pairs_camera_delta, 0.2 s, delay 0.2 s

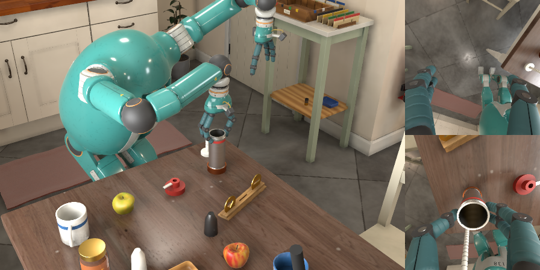R 48 0 1536, -1 86 51, -86 26 -44, 45, tips 0 -31 145, 12 31 146, -12 31 146. L 218 -260 1760, 0 86 51, -53 44 -73, 126, tips 0 75 145, 12 -74 147, -12 -74 147. Base. Camera 922, 0 -86 -51

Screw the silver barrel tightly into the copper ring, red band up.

R: position x=+0 y=+5 z=+3 rotation rx=+0.0 ry=+14.0 rz=+8.3 grip=-15 thumb thumb_x=+0 thumb_y=+29 thumb_z=-10 index index_x=+0 index_y=-24 index_z=-7 middle middle_x=+0 middle_y=-24 middle_z=-7 | base forward=+0 left=+0 turn_left=+0.0
